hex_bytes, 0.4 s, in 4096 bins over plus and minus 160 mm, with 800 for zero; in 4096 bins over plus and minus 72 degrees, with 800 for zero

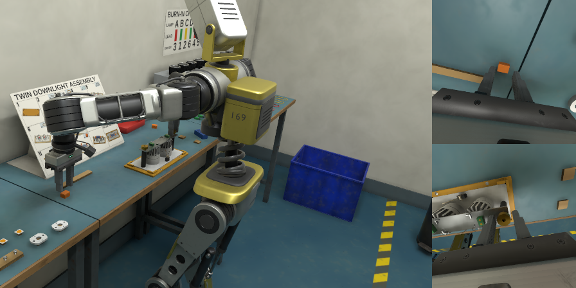R -97 615 1561, 0 100 0, 39 0 92, 34. L -393 671 1132, 0 100 0, -38 0 -93, 34. Base. Camera 713, 5 38 92, 99 -13 0

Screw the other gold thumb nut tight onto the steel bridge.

800800800801805253B15800800800800800800AFD800800800
